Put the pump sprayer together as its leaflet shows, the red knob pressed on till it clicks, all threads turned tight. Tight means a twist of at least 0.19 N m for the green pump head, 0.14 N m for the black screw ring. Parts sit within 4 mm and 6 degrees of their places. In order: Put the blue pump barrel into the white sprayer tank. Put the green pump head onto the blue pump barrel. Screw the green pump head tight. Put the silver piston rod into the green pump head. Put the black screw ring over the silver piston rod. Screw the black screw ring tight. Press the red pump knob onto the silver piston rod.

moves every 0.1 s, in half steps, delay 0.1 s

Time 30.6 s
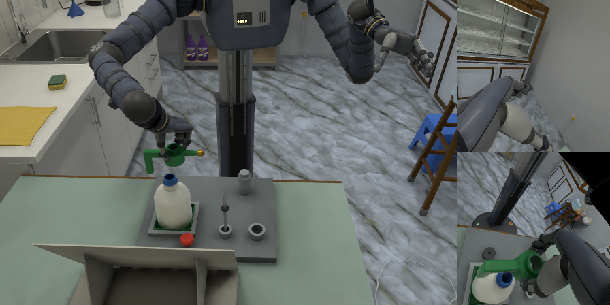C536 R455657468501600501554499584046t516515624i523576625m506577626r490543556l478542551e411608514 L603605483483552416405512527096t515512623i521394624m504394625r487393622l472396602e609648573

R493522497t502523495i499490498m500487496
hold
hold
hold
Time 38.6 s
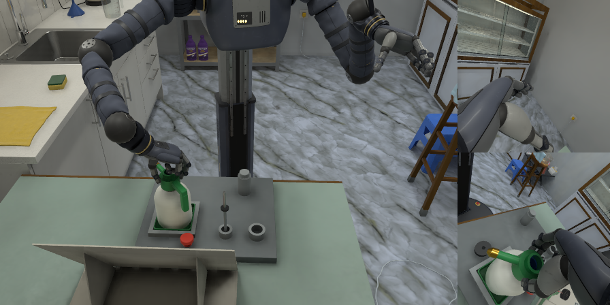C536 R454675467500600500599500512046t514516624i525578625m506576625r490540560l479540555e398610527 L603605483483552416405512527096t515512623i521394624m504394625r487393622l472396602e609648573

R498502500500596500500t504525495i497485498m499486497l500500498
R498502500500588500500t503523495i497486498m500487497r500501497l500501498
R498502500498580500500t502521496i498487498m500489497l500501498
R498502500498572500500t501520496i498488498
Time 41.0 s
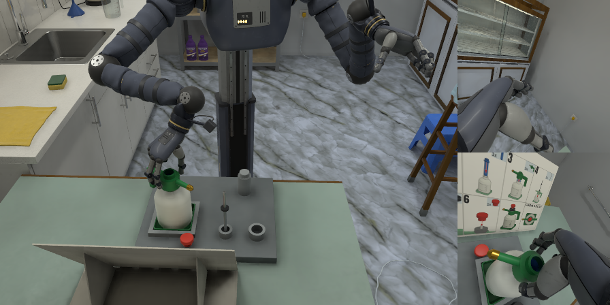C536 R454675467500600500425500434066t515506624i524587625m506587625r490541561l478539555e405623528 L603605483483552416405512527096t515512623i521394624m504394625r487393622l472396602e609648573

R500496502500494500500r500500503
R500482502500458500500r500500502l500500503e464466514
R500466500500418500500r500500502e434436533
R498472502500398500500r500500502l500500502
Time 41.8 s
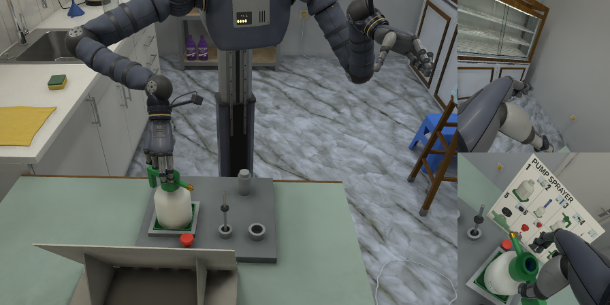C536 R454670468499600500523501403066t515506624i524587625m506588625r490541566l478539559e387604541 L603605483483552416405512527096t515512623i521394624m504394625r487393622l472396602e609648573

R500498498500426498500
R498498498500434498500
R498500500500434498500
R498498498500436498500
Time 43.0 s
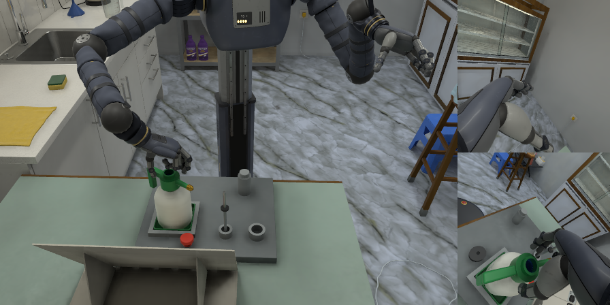C536 R454671468501600499589500545066t515506624i524587625m506588625r490541566l478539559e401609523 L603605483483552416405512527096t515512623i521394624m504394625r487393622l472396602e609648573

R500526500500424502500t500511500i500490500m500490500
R500514498500466502500t500513500i500488500m500488500
R497508503t500511500i500489500m500489500
R497502503t500504500i500501500m500500499
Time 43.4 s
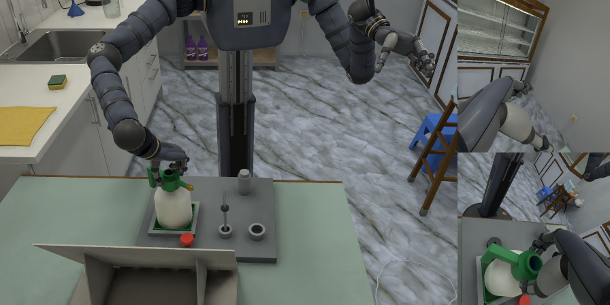C536 R454675468501600500569500573049t515513625i524578626m506577626r490541566l478539559e409611517 L603605483483552416405512527096t515512623i521394624m504394625r487393622l472396602e609648573

Rt501516498i499496499m500497498r500500498l501500498
R500502500500502502500t503528494i499490498m500491497r500500497
R500502500500532502500t503529493i498486498m500488497l501500497
R500502502500574500500t503531492i498482497m499483496r500500497
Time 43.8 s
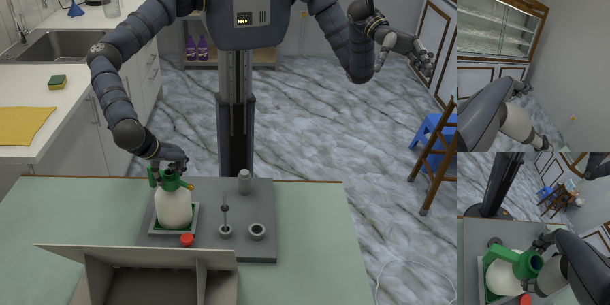C536 R454675467499600500575501566046t515517624i524579625m506578625r490540563l479539557e408611518 L603605483483552416405512527096t515512623i521394624m504394625r487393622l472396602e609648573

R498502502500600498500r500500497l501500498
R498502502500608498500t503530492l500500498
R500502500500604500500t503529493i498485498m500486497r500500497l500500498e435470566
R500502498500598500500t503527494i499486498l500500498
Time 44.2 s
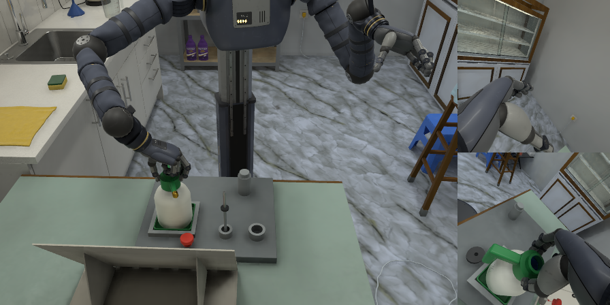C536 R454675468499600500599501488046t515517624i524578625m506577625r490540560l479540554e393607532 L603605483483552416405512527096t515512623i521394624m504394625r487393622l472396602e609648573

R500502498500588500500t503525494m501487497r500501497l500501498
R498502500498576498500t502524495i498487498m500488497l500501498
R498502500498566498500t502522495i498488498m500489497r500501498
R498502500500562500500t502521496i498489498m500490498r500501498l500501499
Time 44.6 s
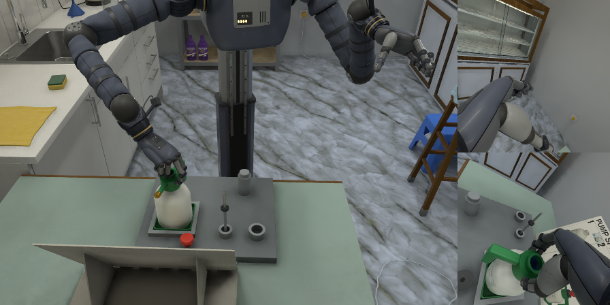C536 R454675468500600500581500442046t515516624i524578625m506577625r490541557l478540552e387602539 L603605483483552416405512527096t515512623i521394624m504394625r487393622l472396602e609648573

R500502500500562500500l500501499
R500502500500562500500r499501499
R500502500500564500500t502522495r499501499
R500502500500570500500
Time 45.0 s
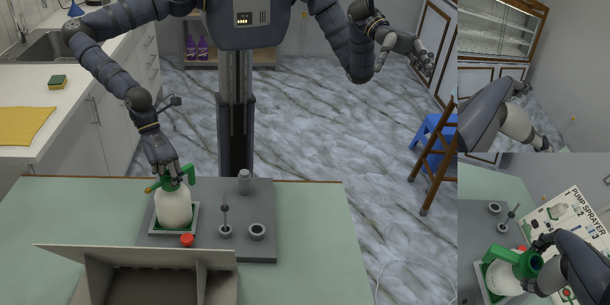C536 R454675468500600500547500412046t515516624i524578625m506577625r490542556l478541551e386602541 L603605483483552416405512527096t515512623i521394624m504394625r487393622l472396602e609648573

R500502500500582500500t502524495i498487498m500488497r500501500
R500502500500592500500t502525495
R500502500500600500500i498486498m500487497
R500502500500606500500
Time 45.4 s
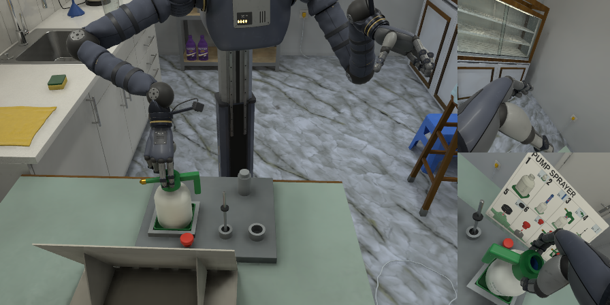C536 R454675468501600499473500404046t515516624i524578625m507577625r490543556l478542551e391611537 L603605483483552416405512527096t515512623i521394624m504394625r487393622l472396602e609648573

R500502500500610500500
R500502500502598502500t502518497i499491499m500491498e571554452
R500502502502558502500t500506500i500498500m500498500
Rt500499500i500501500m500501500
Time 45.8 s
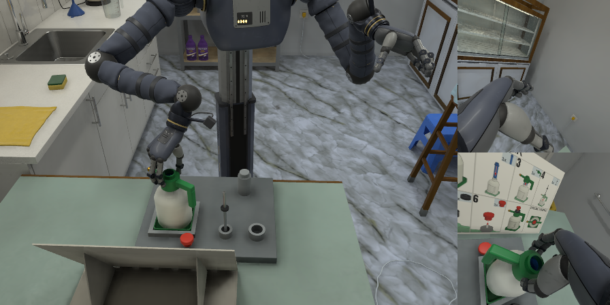C536 R454675468500600499426500432047t515515624i524578626m507577625r490543556l478542551e404622529 L603605483483552416405512527096t515512623i521394624m504394625r487393622l472396602e609648573

Rt500498500i500503500m500502500
Rt501497500i500504500m500503500
R498500500t500495500i499504500m500504500
R500496500500490500500t500492500i499509500m500509500r500500503l500499504
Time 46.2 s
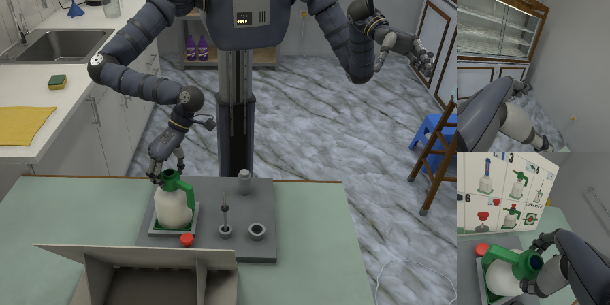C536 R454676468500600500426500433054t515512625i524582626m507581625r490543556l478542551e404622528 L603605483483552416405512527096t515512623i521394624m504394625r487393622l472396602e609648573

R500478498500452500500i499505500m500507500r500499504l500499503
R500466500500412500500t500496500m500504500r500498507l501498506
R498472502500396500500t500499500
R499488504500394500500r500500503l500500503
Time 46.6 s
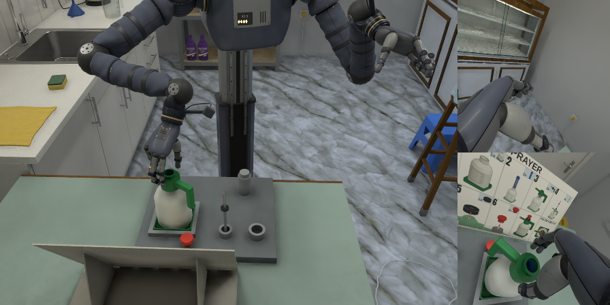C536 R454671468499600500480500402067t515506625i523587626m507587625r490541563l479539557e393612535 L603605483483552416405512527096t515512623i521394624m504394625r487393622l472396602e609648573

R498496500500400500500r500500502l500500502
R500500498500406498500r500500502e467442528
R502500498500416498500
R500496498500426498500r500499501l501500501
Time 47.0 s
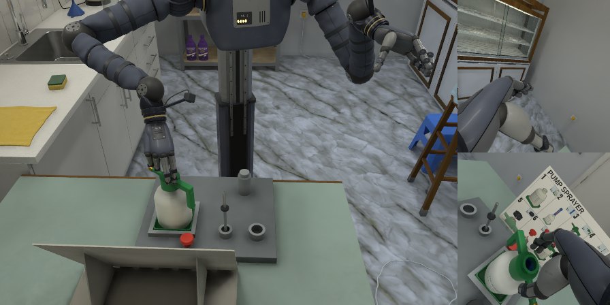C536 R454671468499600501539501408066t515506625i523587626m507587625r490541565l478539559e386601541 L603605483483552416405512527096t515512623i521394624m504394625r487393622l472396602e609648573

R500496500500434498500r500499501
R498498498500436498500
R500500498500436498500
R502498498500434498500
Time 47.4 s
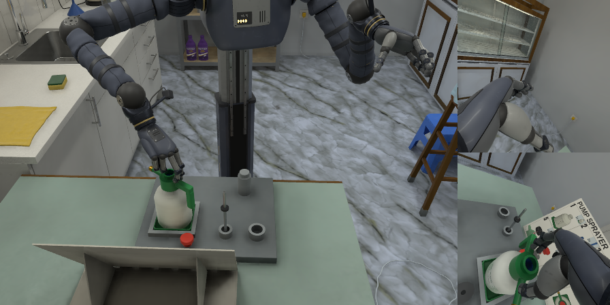C536 R453671468500600500582500442066t515506625i523587626m507587625r490540566l479539560e386600541 L603605483483552416405512527096t515512623i521394624m504394625r487393622l472396602e609648573

R502500500500430500500
R502498500500420500500
R500498500500408500500
R502500500500398500500
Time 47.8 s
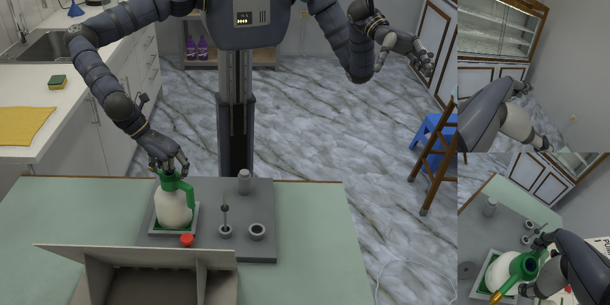C536 R453670468500600500600500501066t515506625i523587626m507587625r490540566l479539560e392605533 L603605483483552416405512527096t515512623i521394624m504394625r487393622l472396602e609648573

R502506500500394500500e566524428
R502516500500392500500
R500526498500396502500t500503500i500498500m500497500
R500524500500432502500t500511500i500489500m500488500
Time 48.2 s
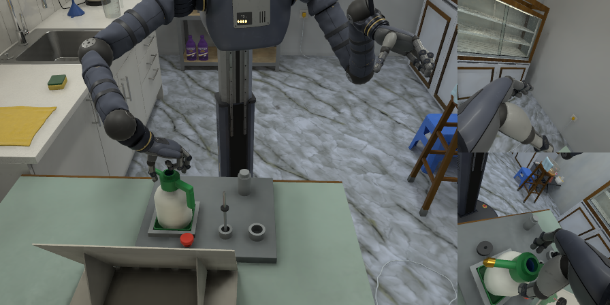C536 R454674468501600500572499570064t515507625i523586626m507586625r490540566l479539560e407610519 L603605483483552416405512527096t515512623i521394624m504394625r487393622l472396602e609648573

R500514502t500511500m500488500
R497506503t500511500i500489500m500493500
R498502502500500502500t500499500i500499500
R498502500t501510499i500496499m500495499r500500499l500500499
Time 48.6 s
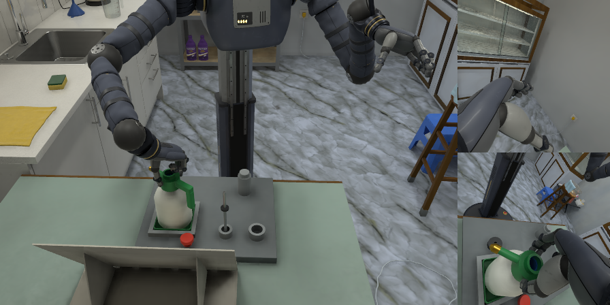C536 R454675468500600500569500573050t514512625i524578626m506577626r490540566l479539560e410611517 L603605483483552416405512527096t515512623i521394624m504394625r487393622l472396602e609648573

Rt502522496i499490498m500490497r500500497l500500497
R498502500500504500500t503532492i499485497m499485495
R498502500500538500500r500500497
R498502500500580500500t503532492i498482497m499482495r500500497l501501498e442492545
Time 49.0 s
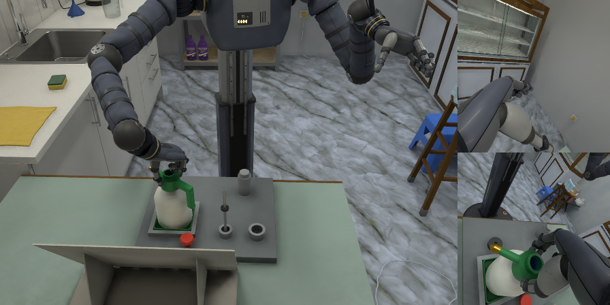C536 R454675468500600500581500558046t515516624i524577625m506576625r490540563l479539557e408611519 L603605483483552416405512527096t515512623i521394624m504394625r487393622l472396602e609648573

R498502502500602500500t503530493i498483497m500483496l501501498
R498502500500606500500t503529493i498484497m500484496r500500497l501501498
R498502500500604500500t503527494i498486497m500485496r500500497l500500498
R498504500498600500500t503523496i498488498m500487497l500500498
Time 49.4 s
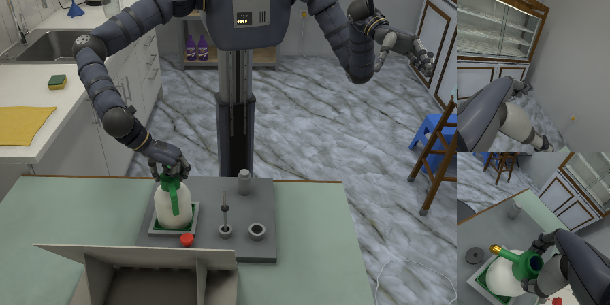C536 R454675468499600500600501494046t514515624i524577625m506576625r490540560l479540554e393608532 L603605483483552416405512527096t515512623i521394624m504394625r487393622l472396602e609648573

R498504500498588500500t503521496i498489498m500488497r500501497l500500498
R496504501500574498500t503520496l500501498
R496504501500564498500m500489497
R498504502500562500500t502521496m500488497r500501499l500501499
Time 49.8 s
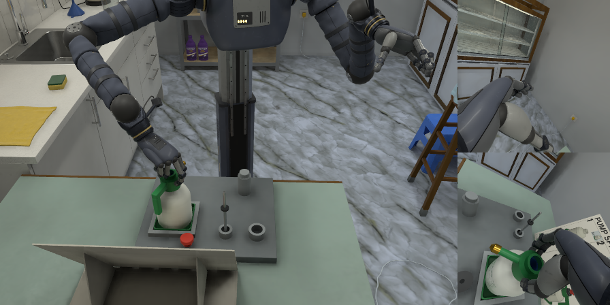C536 R454676468500600500580500440047t515515624i524577625m506576625r490541557l478541552e387603540 L603605483483552416405512527096t515512623i521394624m504394625r487393622l472396602e609648573

R498504502500562500500t502524496i499487498m500487497
R498504502500564500500t502526495i499486498m500486497r499502499e498524517
R500504502500568502500e505546515
R500504502500582502500m500486496e514560509
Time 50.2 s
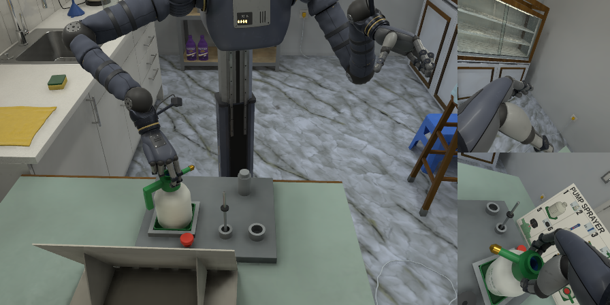C536 R454676468500600500544500410046t514515624i524577625m506576625r490543556l478542551e386607543 L603605483483552416405512527096t515512623i521394624m504394625r487393622l472396602e609648573

R498504502500592500500t504525495
R498504502500586500500
R498504500500572500500t505523496i497487498
R498504502500558502500
